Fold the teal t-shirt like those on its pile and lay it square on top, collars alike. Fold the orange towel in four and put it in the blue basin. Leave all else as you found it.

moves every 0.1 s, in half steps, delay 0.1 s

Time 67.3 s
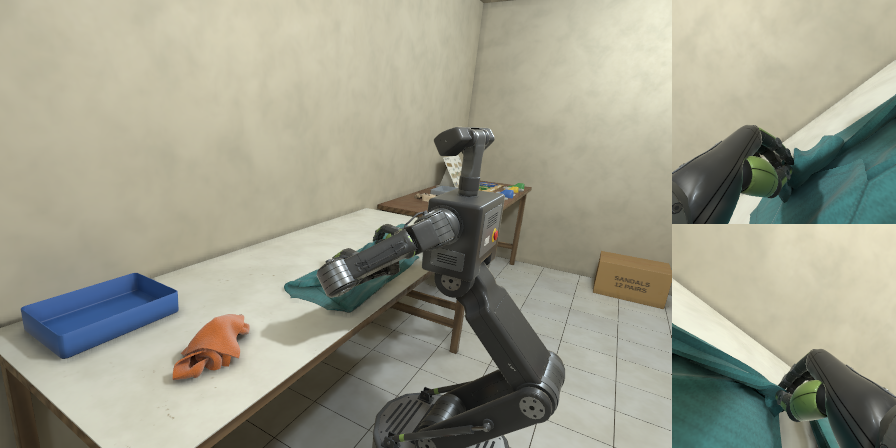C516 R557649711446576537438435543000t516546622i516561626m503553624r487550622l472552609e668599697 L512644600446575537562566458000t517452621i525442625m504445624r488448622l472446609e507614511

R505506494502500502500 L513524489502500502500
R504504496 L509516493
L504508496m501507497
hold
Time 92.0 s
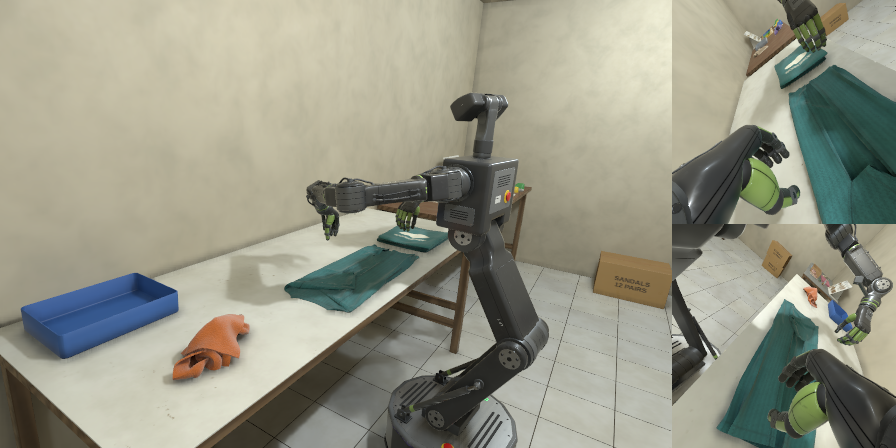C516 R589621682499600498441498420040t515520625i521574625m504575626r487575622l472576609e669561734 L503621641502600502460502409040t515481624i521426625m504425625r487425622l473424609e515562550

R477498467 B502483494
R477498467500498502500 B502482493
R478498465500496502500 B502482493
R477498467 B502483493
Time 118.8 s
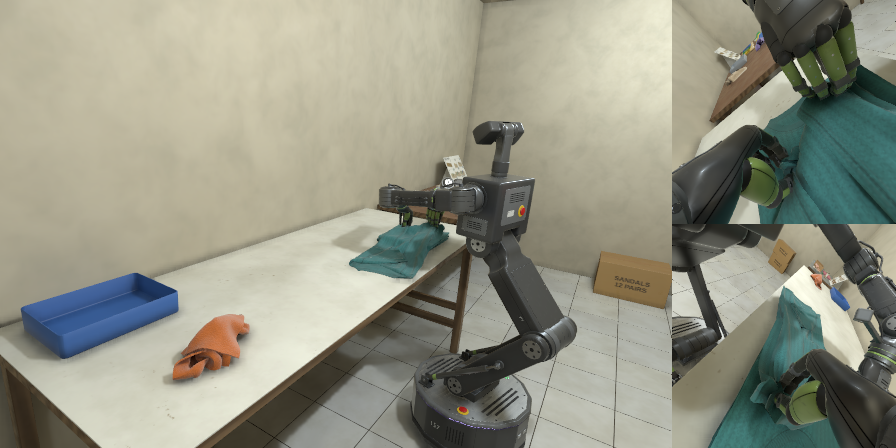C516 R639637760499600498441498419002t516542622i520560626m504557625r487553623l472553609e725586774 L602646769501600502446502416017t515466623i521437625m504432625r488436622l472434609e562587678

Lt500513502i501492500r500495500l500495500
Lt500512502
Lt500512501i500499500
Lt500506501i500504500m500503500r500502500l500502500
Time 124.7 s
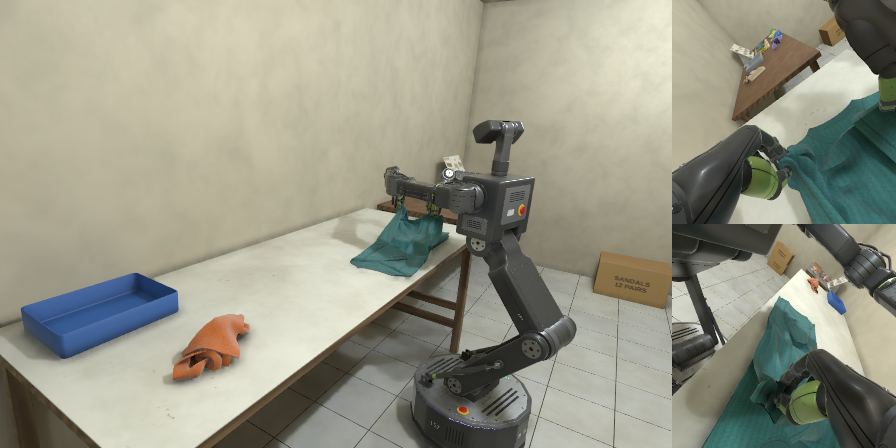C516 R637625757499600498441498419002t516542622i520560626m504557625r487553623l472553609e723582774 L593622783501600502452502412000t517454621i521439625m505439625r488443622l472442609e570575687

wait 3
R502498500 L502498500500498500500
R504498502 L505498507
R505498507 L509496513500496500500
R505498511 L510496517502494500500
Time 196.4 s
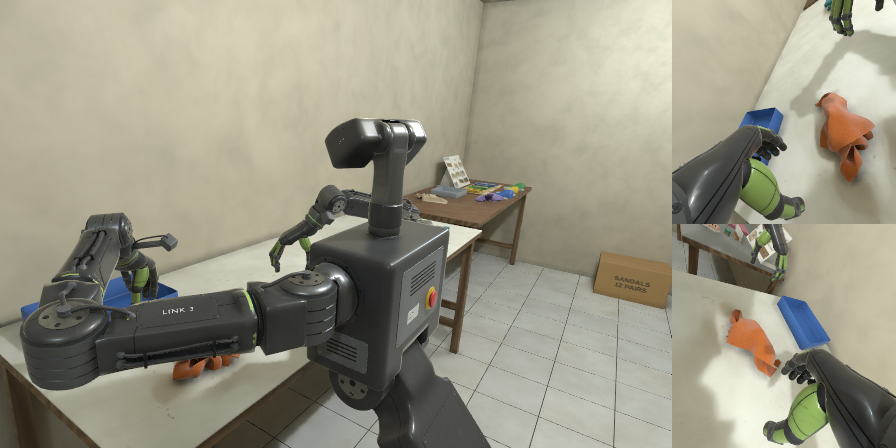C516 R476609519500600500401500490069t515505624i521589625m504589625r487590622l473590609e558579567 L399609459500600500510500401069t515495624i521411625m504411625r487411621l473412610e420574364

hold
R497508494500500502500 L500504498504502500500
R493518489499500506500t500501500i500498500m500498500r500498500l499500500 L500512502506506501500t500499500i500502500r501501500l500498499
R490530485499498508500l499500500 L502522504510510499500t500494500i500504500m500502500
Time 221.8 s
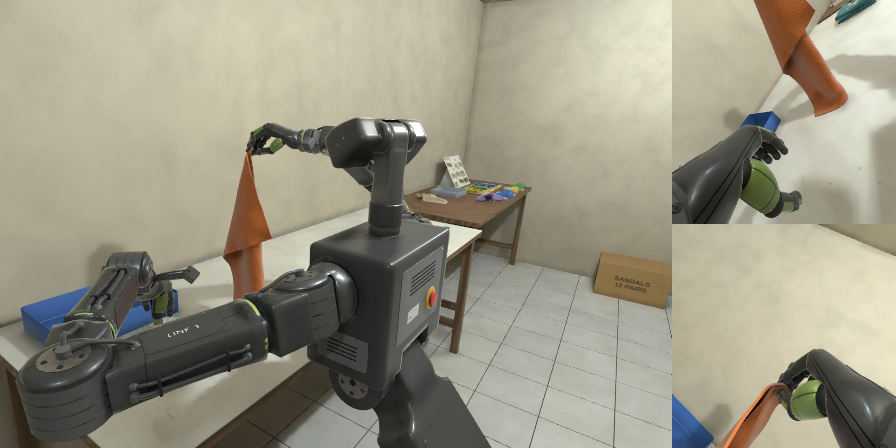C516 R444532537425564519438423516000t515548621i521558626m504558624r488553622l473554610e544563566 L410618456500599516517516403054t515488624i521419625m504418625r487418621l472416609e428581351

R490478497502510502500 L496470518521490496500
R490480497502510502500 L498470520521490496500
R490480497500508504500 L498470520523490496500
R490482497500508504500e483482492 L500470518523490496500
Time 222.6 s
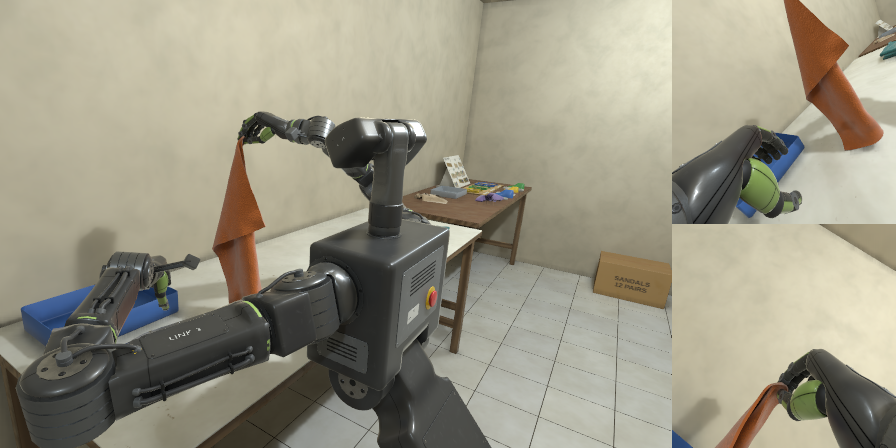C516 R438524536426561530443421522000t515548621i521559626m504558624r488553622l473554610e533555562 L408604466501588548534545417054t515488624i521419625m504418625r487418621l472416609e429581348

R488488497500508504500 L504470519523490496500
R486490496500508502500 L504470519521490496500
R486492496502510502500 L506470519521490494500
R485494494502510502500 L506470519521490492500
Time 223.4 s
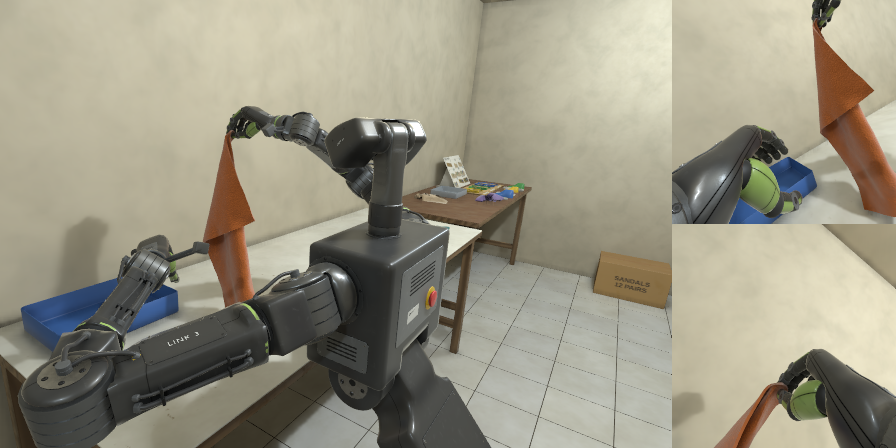C516 R431521535429558541449419528000t515549621i521559626m504558624r488553622l473554610e524551557 L409592475501571571550561438054t515488624i521419625m504418625r487418621l472416609e428585351

R480494496502514504500 L510470521518490486500e490520521
R481494494502512504500 L512470523518490486500e487522525
R479496494502512502500 L512470523517490488500
R479496494502512502500 L514470524517490488500
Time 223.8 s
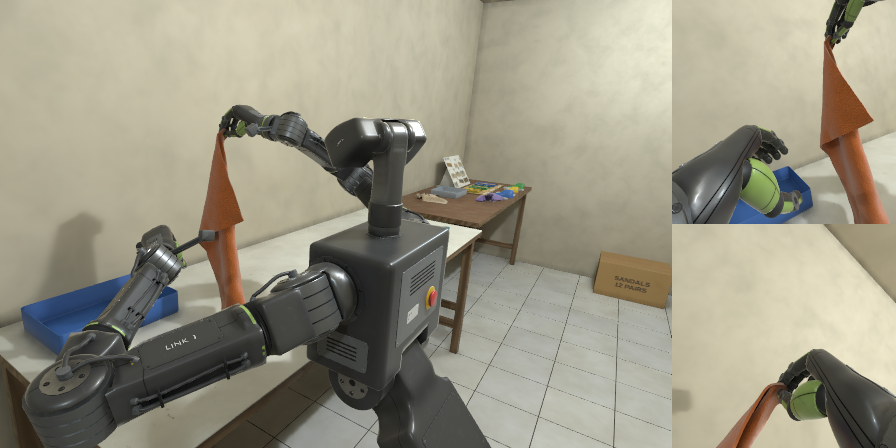C516 R426520534432556548454417532000t515549621i521559626m504558624r488553622l473554610e517548553 L411586480502561579560562450054t515488624i521419625m504418625r487418621l472416609e425589355

R477494493502512502500 L514470524517490488500
R475496493502512502500 L515470524517490488500
R475496493502512502500e471486473 L517470524517492488500
R477496493502512502500e473486473 L517472524515492488500
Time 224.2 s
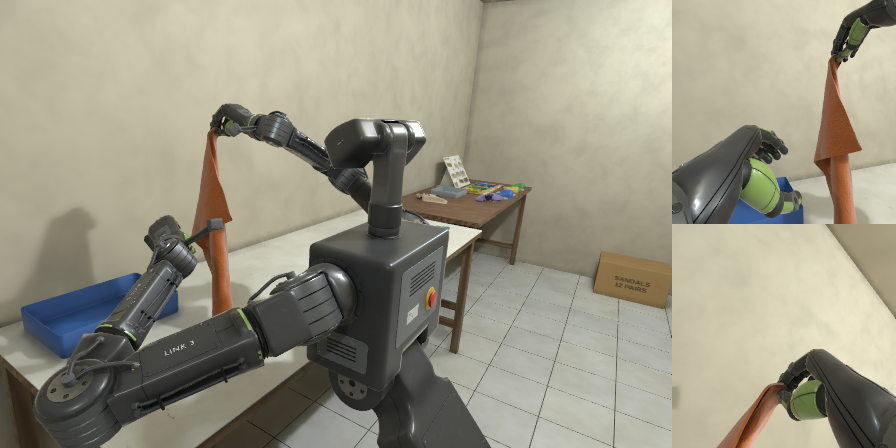C516 R420520533436555554458416535000t515549621i521559626m504558624r488553622l473554610e510546548 L413579485501550586570562463054t515488624i521419625m504418625r487418621l472416609e423597363

R479496494502512504500e473490473 L516474522515492488500
R481498494502510504500 L516476518513492489500
R487498494500506502500 L515482514511494493500
R492498497500504500500 L511486509507496495500
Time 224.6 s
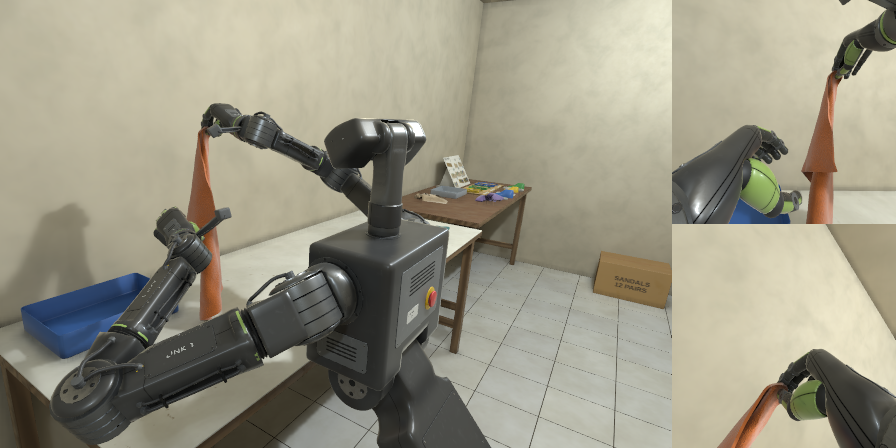C516 R414519531440553560462415537000t515549621i521559626m504558624r488553622l473554610e505544542 L416573490500540592577558475054t515488624i521419625m504418625r487418621l472416609e421603373

R498498500 L507492507
hold
hold
hold
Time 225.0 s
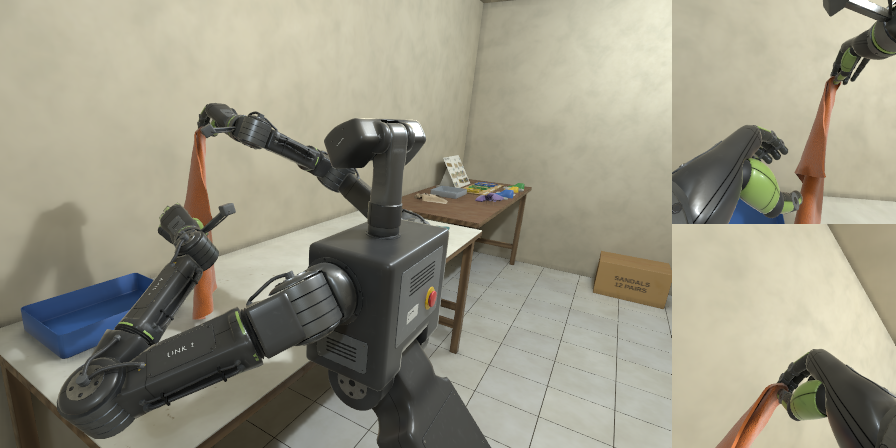C516 R413519531442553561463415538000t515549621i521559626m504558624r488553622l473554610e503543541 L417572492499538593579557478054t515488624i521419625m504418625r487418621l472416609e421604376

hold
hold
hold
R504498502 L504498500
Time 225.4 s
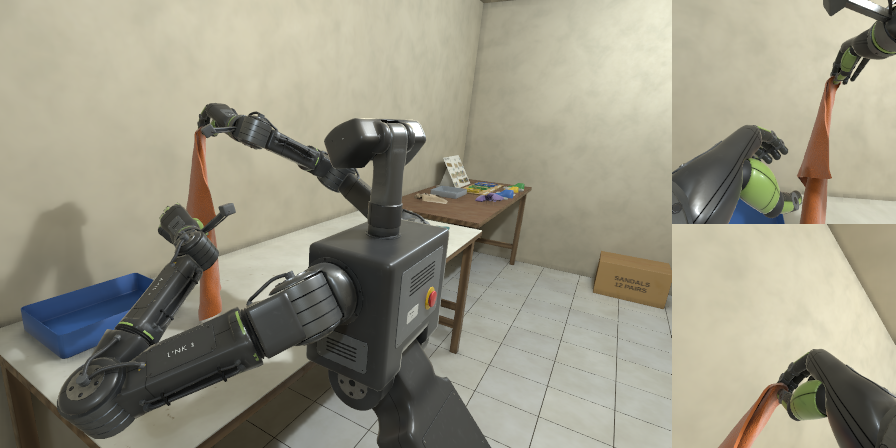C516 R413519531441553561463415538000t515549621i521559626m504558624r488553622l473554610e503544541 L417572492499538593579557478054t515488624i521419625m504418625r487418621l472416609e421604376

hold
hold
hold
hold
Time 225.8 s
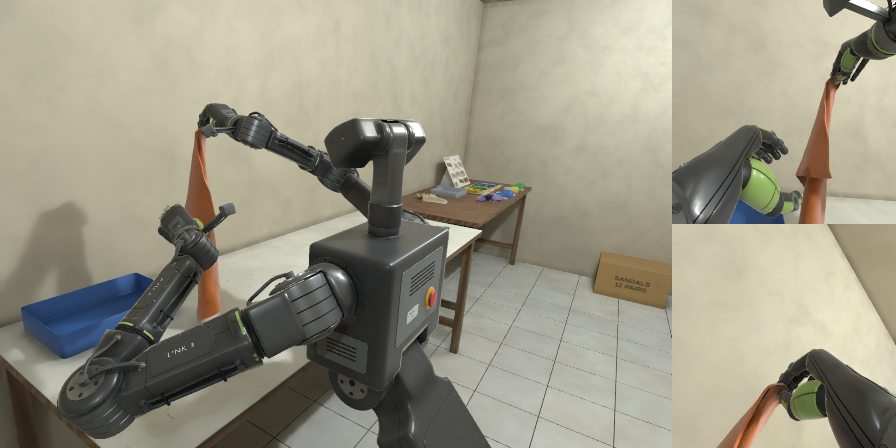C516 R413520531441553561463415538000t515549621i521559626m504558624r488553622l473554610e503544541 L417572492499538593579557478054t515488624i521419625m504418625r487418621l472416609e421604376

hold
hold
hold
hold
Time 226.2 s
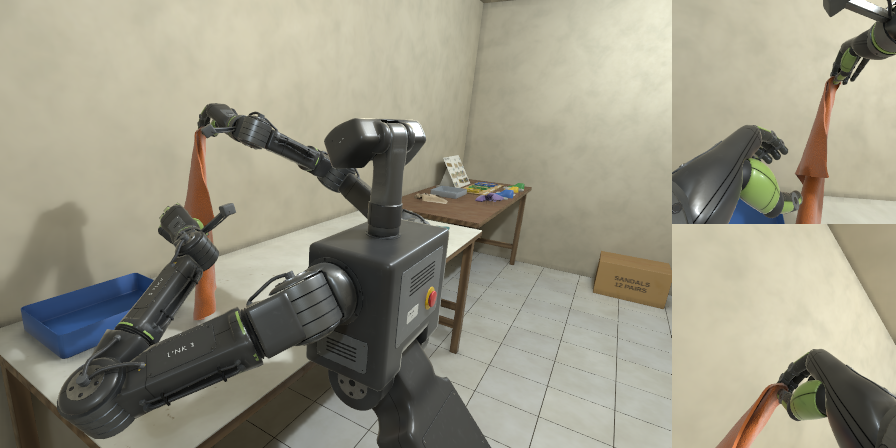C516 R413520531441553561463415538000t515549621i521559626m504558624r488553622l473554610e503544541 L417572492499538593579557478054t515488624i521419625m504418625r487418621l472416609e421604376

hold
hold
hold
hold
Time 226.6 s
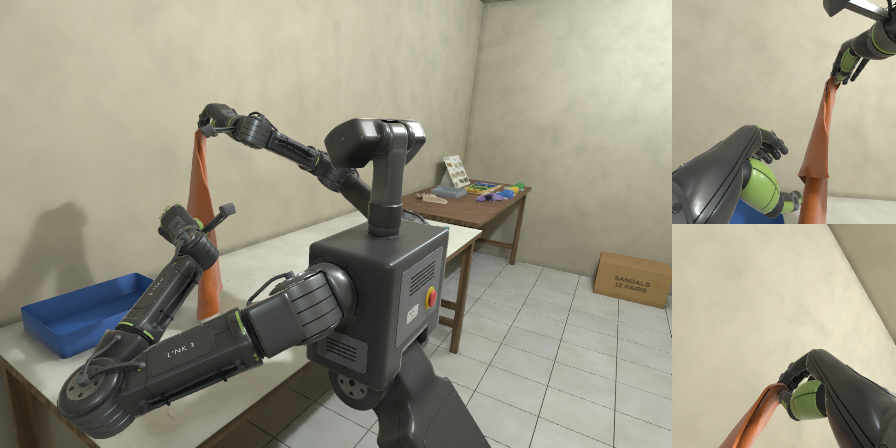C516 R413520531441553561463415538000t515549621i521559626m504558624r488553622l473554610e503544541 L417572492499538593579557478054t515488624i521419625m504418625r487418621l472416609e421604376

hold
hold
hold
hold
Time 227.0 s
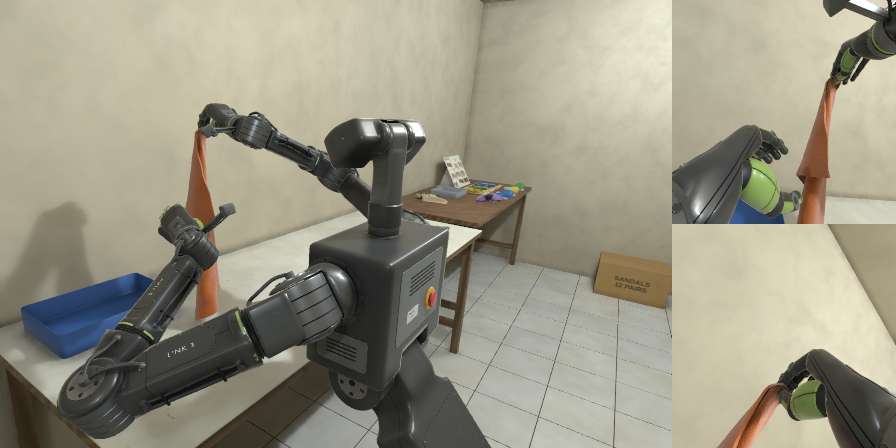C516 R413519531441553561463415538000t515549621i521559626m504558624r488553622l473554610e503544541 L417572492499538593579557478054t515488624i521419625m504418625r487418621l472416609e421604376

hold
hold
hold
hold
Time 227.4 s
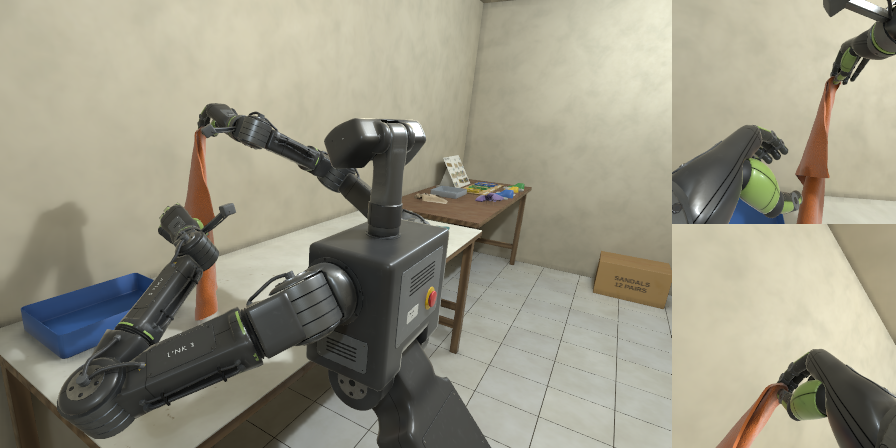C516 R413520531441553561463415538000t515549621i521559626m504558624r488553622l473554610e503544541 L417572492499538593579557478054t515488624i521419625m504418625r487418621l472416609e421604376

hold
hold
hold
hold
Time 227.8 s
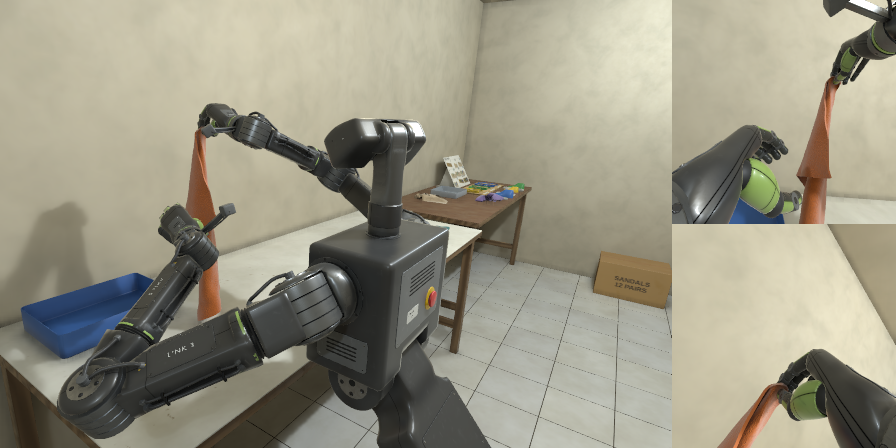C516 R413520531441553561463415538000t515549621i521559626m504558624r488553622l473554610e503544541 L417572492499538593579557478054t515488624i521419625m504418625r487418621l472416609e421604376

hold
hold
hold
hold
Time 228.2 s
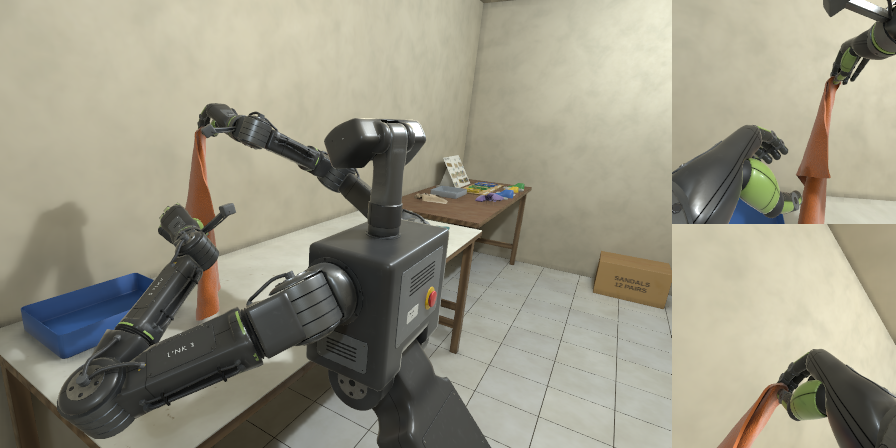C516 R413520531441553561463415538000t515549621i521559626m504558624r488553622l473554610e503544541 L417572492499538593579557478054t515488624i521419625m504418625r487418621l472416609e421604376

hold
hold
hold
L509498509502496500500t500501500
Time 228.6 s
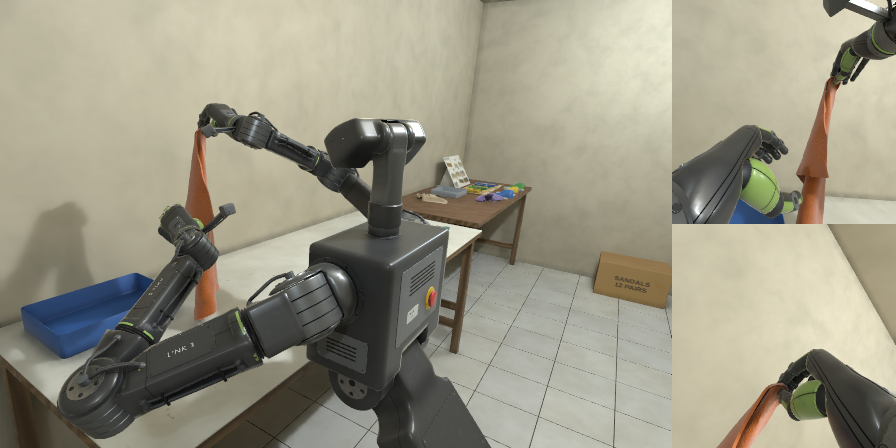C516 R413520531441553561463415538000t515549621i521559626m504558624r488553622l473554610e503544541 L417572492499538593579557478054t515488624i521419625m504418625r487418621l472416609e421604376

L518498518502494498500i500499500m500499500r500499500l500499500
L527500527500490496500
L533500534501488494500t501502500i500498500m500498500r500498500l500498500
L538500540501486492500e496514588
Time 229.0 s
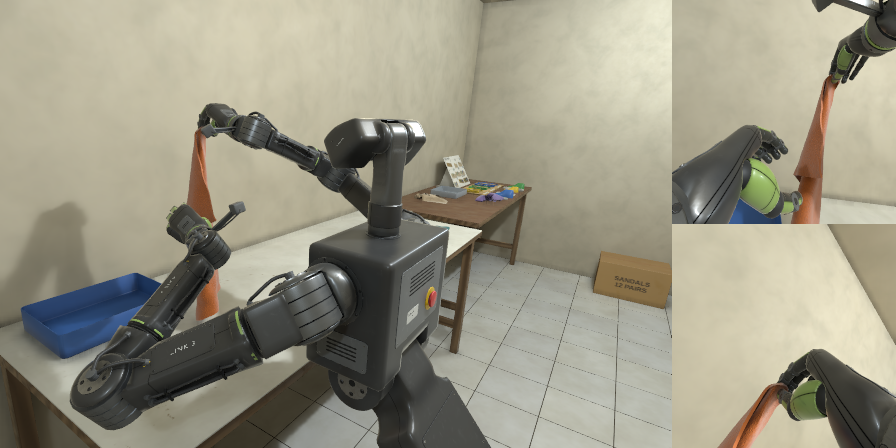C516 R413520531442553561463415538000t515549621i521559626m504558624r488553622l473554610e503544541 L420572496495537593582555483056t515488624i521418625m504418625r487417621l472415609e420607384

L538500542501482492500t500502500i500498500m500498500r500498500
L534500540501482492500
L528500537501482492500t500502500i500498500m500498500r500498500l500499500
R504496498 L523500531501482492500
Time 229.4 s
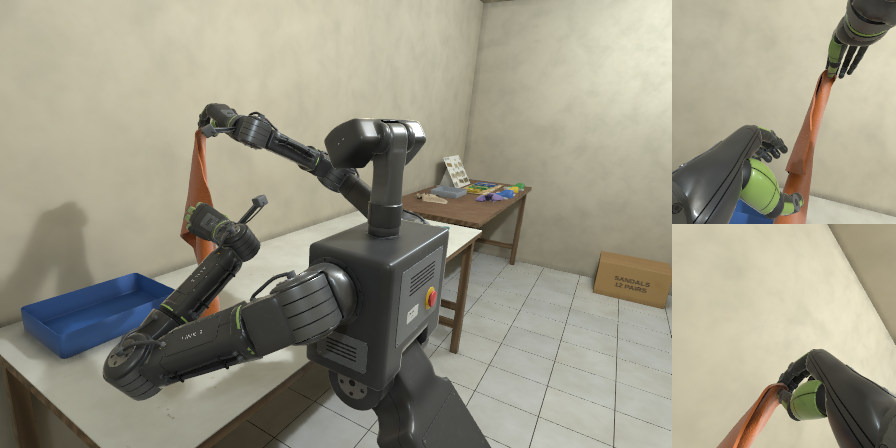C516 R413520532442553561463415538000t515549621i521559626m504558624r488553622l473554610e503544541 L427572505486537592586550494060t515490624i521416625m504416625r487415621l472413609e421611404

L517500526501482490500l500499500
L508502521501484492500
L498502516501484494500
R502498498 L490500515501488494500e505494525
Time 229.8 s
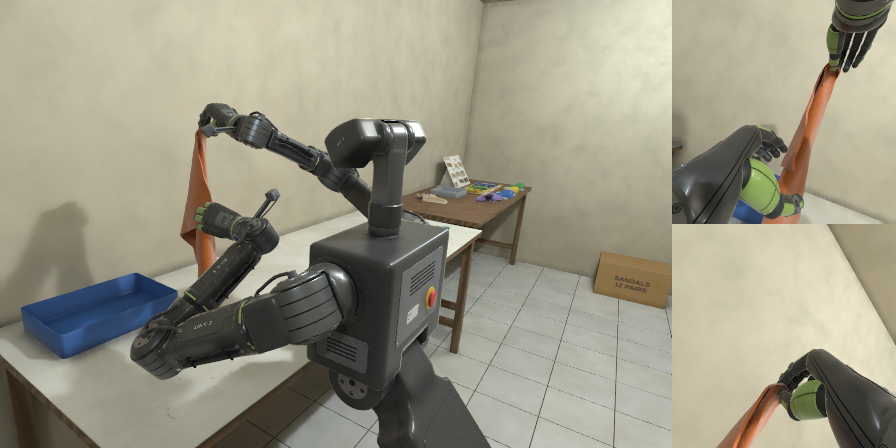C516 R413519532441553561463415538000t515549621i521559626m504558624r488553622l473554610e503544541 L429573510476537590589544505062t515492624i521415625m504415625r487414621l472412609e424612419

L484500518502490496500i500501500m500501500r500501500e502492516
L476502521502492496500
L469502525500492496500t500499500l501501500
L467502527500492498500
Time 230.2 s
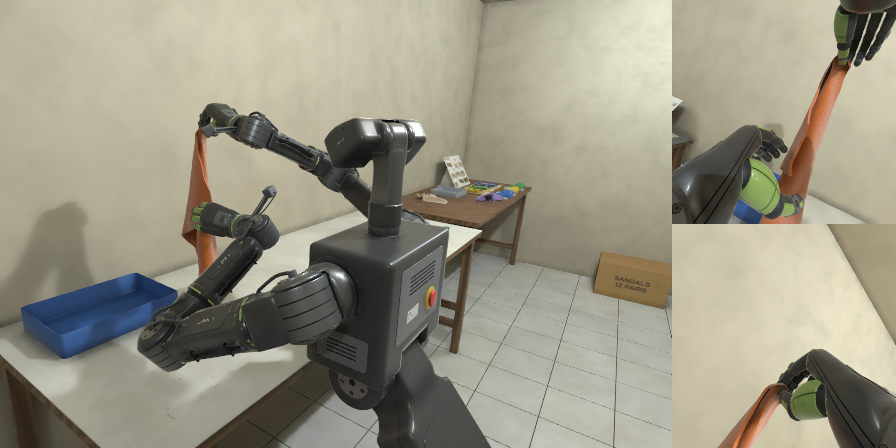C516 R413519532441553561463415538000t515549621i521559626m504558624r488553622l473554610e503544541 L424574515471537588590541513061t515492624i521415625m504415625r487415621l472412609e425611424

L471500525502494498500
L478500518502496498500
L485500510500496498500
L494498503
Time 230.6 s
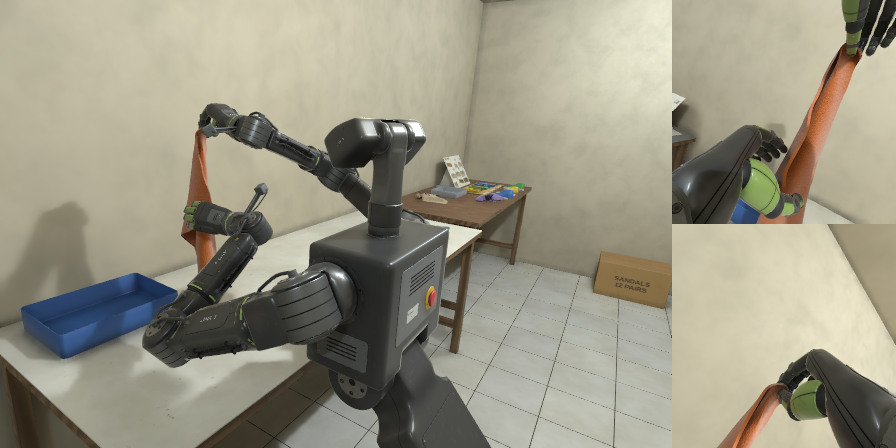C516 R413519532441553561463415538000t515549621i521559626m504558624r488553622l473554610e503544541 L418574520467537587590539517060t515491624i521415625m504415625r487415621l473413609e427610427

hold
hold
hold
hold
hold
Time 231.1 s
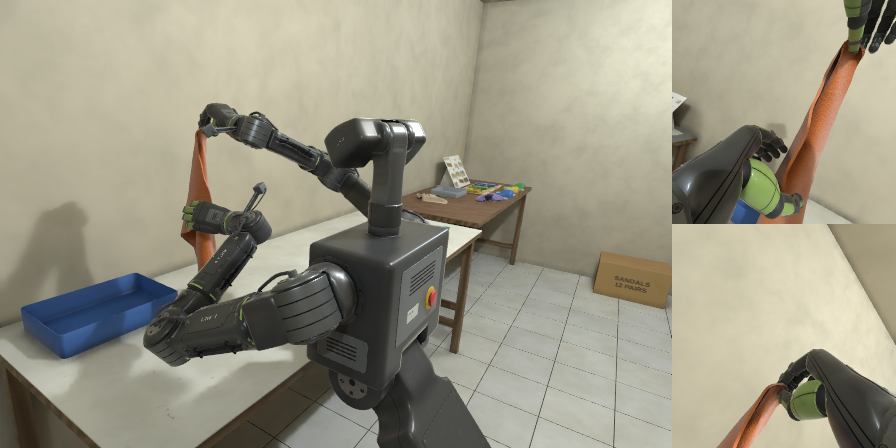C516 R413519532441553561463415538000t515549621i521559626m504558624r488553622l473554610e503543541 L417574520467538587590539517060t515491624i521415625m504415625r487415621l473413609e427610428

L500498498
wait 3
Lt500497500i500502500m500501500r500504500l500503500
Lt500488499i500507500m500503500
Lt500496500i500502500m500501500r500503500
Lt501486498i500508499m500505499r500505500l500505500
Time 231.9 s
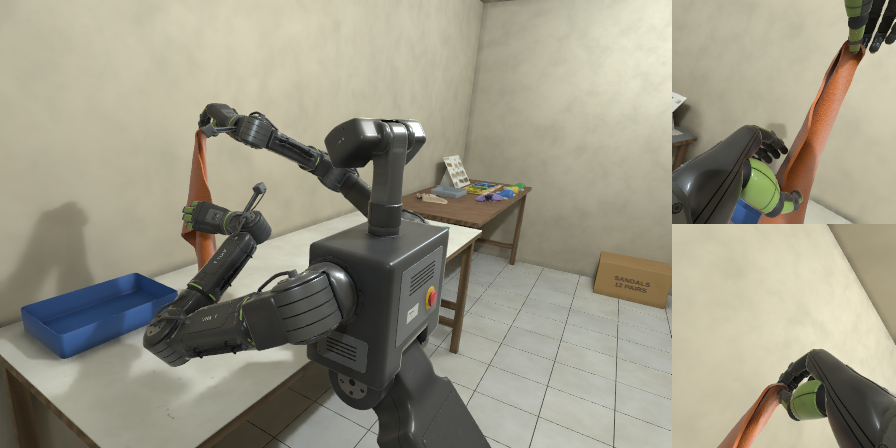C516 R413519532441553561463415538000t515549621i521559626m504558624r488553622l473554610e503544541 L417574520467538587590539517051t515485624i521419625m504417625r487418621l473416609e427610427

Lt500500501i500501500m500501500r500506500l500506500
Lt500492499i500506500m500503500
L500498498t500487498i500508500m500505500r500505500l500504500
Lt500488498l500503500
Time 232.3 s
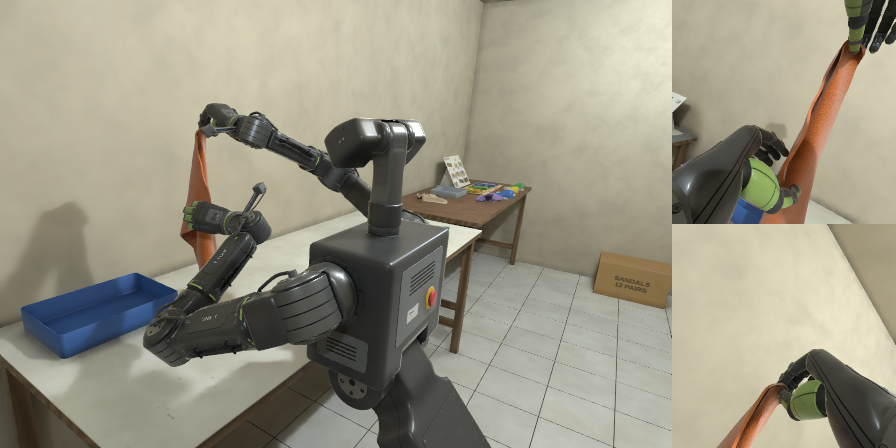C516 R413519532441553561463415538000t515549621i521559626m504558624r488553622l473554610e503544541 L417574520467538587590539517041t515478624i521424625m504420625r487424621l473422609e427610427

Lt501486497i500509499m500507499r500504500l500505500
Lt499511502i500496501m500502501r500499500l500499500
Lt499510503i500498501m500504501r500502500l500502500
L500496498t499505501i500500501m500499500r500505500l500505500
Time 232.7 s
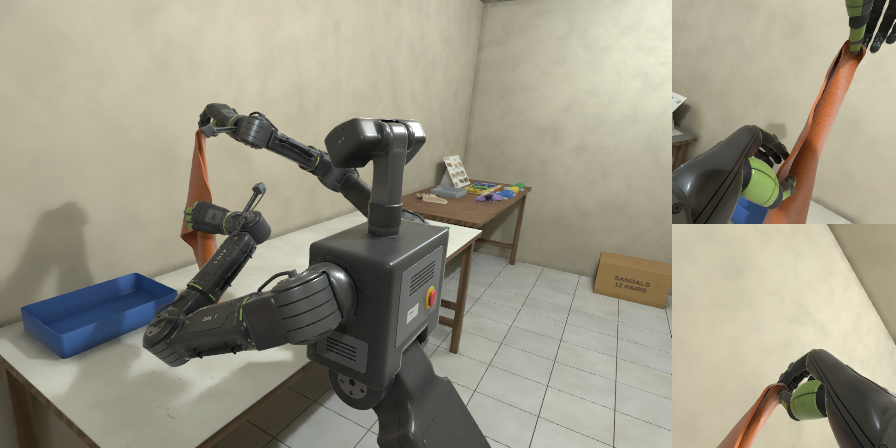C516 R413519532441553561463415538000t515549621i521559626m504558624r488553622l473554610e503544541 L417574520467538587590539517028t515471623i521430625m504426625r487427621l473425609e427610427

Lt501490498i500508499m500502499
Lt502478494i499513497m500504498r500505500l500505500
Lt503474491i499515495m500507498
Lt503476490i499513495m500508498r500503500l500502500
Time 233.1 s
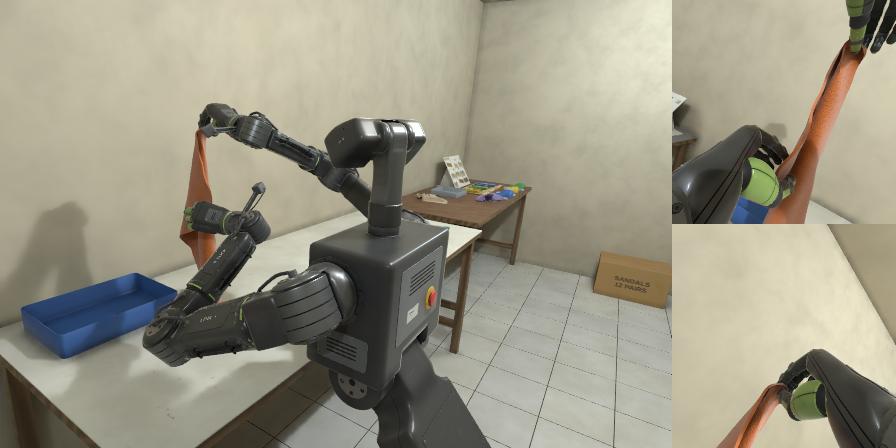C516 R413519532441553561463415538000t515549621i521559626m504558624r488553622l473554610e503543541 L417574520467538587590539517012t516461621i521439624m504429624r487433621l473431609e427610427

L500498500t502484493i500510497m500506499r500503500l500503500
Lt502484493i500511497m500505500r500503500l500503500
Lt502483492i500512496r500503500l500503500e494496495
Lt502483492i499514496m500504500r500503500l500504500
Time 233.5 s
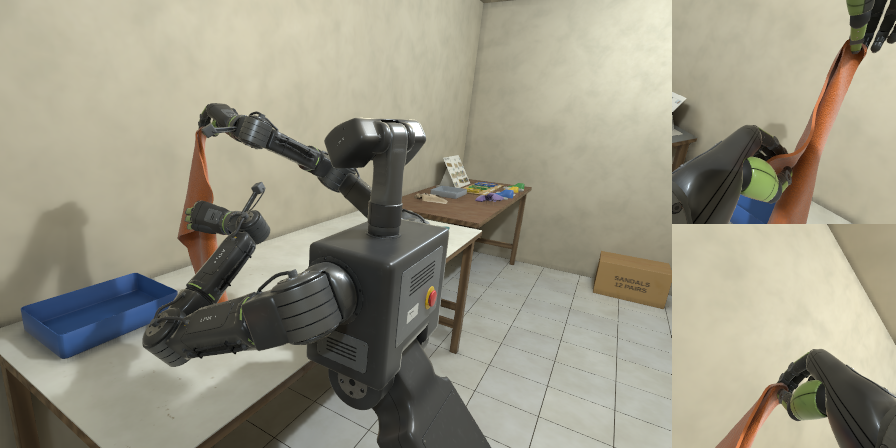C516 R413519532441553561463415538000t515549621i521559626m504558624r488553622l473554610e503544541 L417574520467538587590539517002t517455620i521440624m504437623r487436621l472434609e427610427

Lt502482491i499515495m500504499r500504500l500504500
L500498498t502482491i499516495
Lt502481490i500517494m501503499r500503500l500503500
Lt502480490
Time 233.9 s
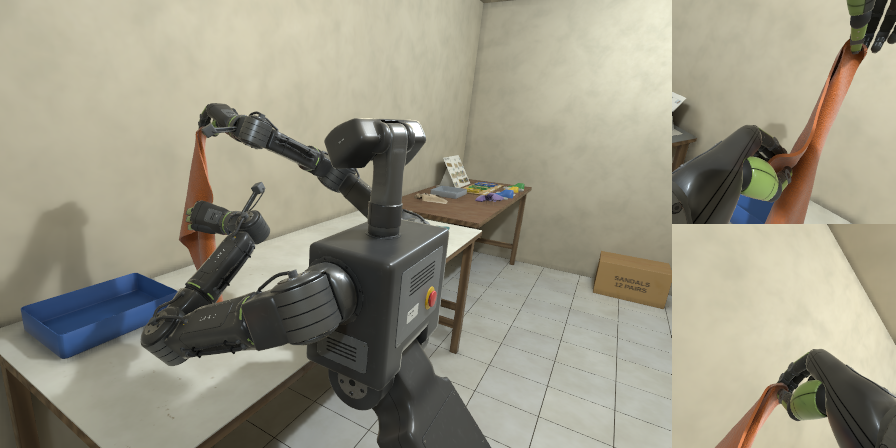C516 R413519532441553561463415538000t515549621i521559626m504558624r488553622l473554610e503544541 L416574520467538587590539517000t516455620i520440625m504440623r487441622l472439609e426609427

Li500517494m500503499r500502500l500502500
Lm500504499
Lt502479489i499518493l500501500
Li498519493r500501500l500501500
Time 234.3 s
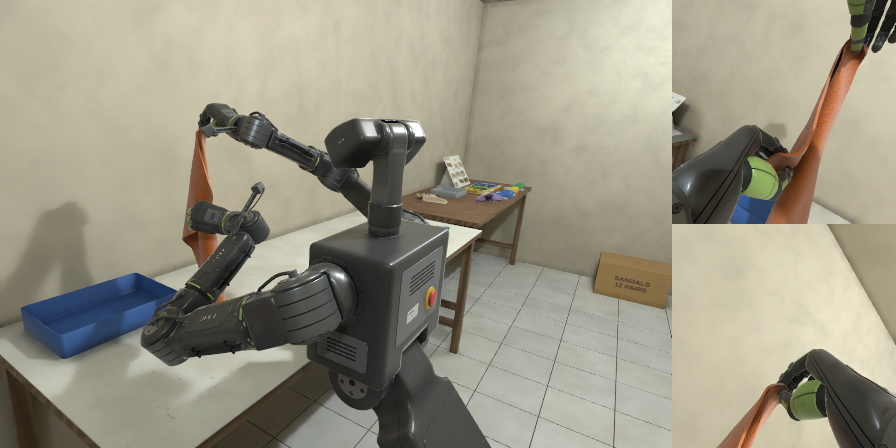C516 R413519532441553561463415538000t515549621i521559626m504558624r488553622l473554610e503544541 L416574520467538587590539517000t517454621i522440625m504441623r487442622l472440609e426609427

Lm500503499r500501500l500501500
Lt501478489m500503499r500502500l500501500
Lm500503499l500501500
Li500520492m500504499l500501500
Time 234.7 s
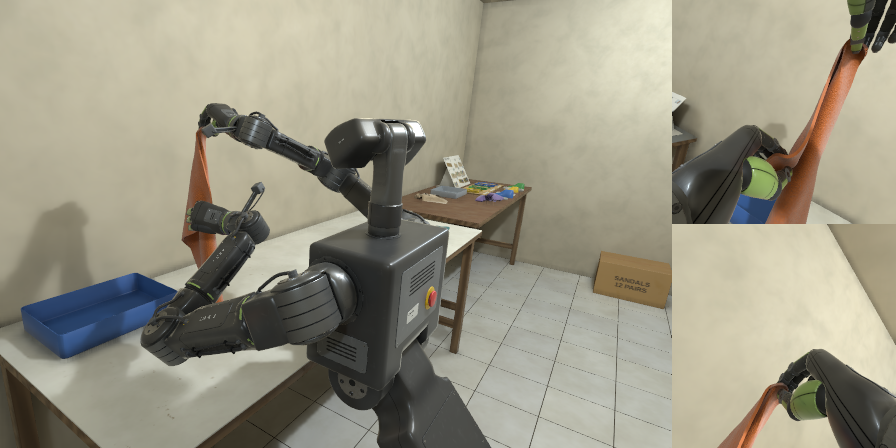C516 R413519532441553561463415538000t515549621i521559626m504558624r488553622l473554610e503544541 L416574520467538587590539517000t516454621i520439626m504442623r487444622l472442609e426609427

Lt503478488r500501500l500501500
Li500521492
Lt502477488l500501500
Lr500501500
Li496521492m501503499l500501500
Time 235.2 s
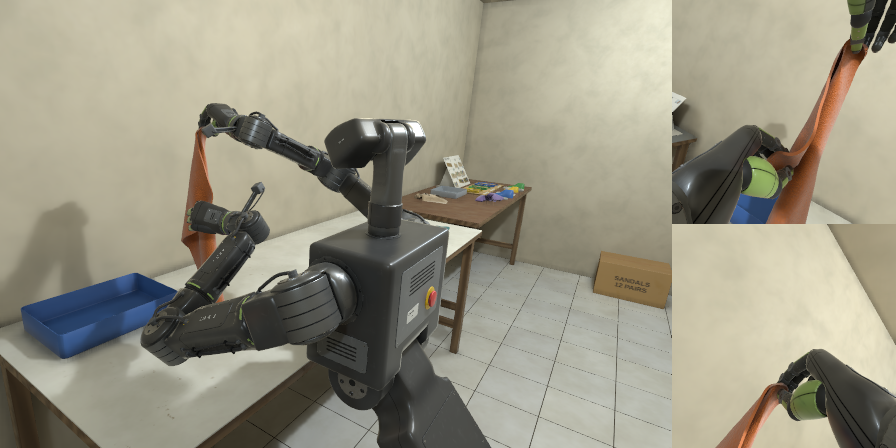C516 R413519532441553561463415538000t515549621i521559626m504558624r488553622l473554610e503544541 L416574520467538587590539517000t518454621i524440626m504443623r487445622l472443609e426609427

Lm501504499r500501500
Lt501477487r500501500l500501500
Lt502476487i498522491r500501500
Ll501501500
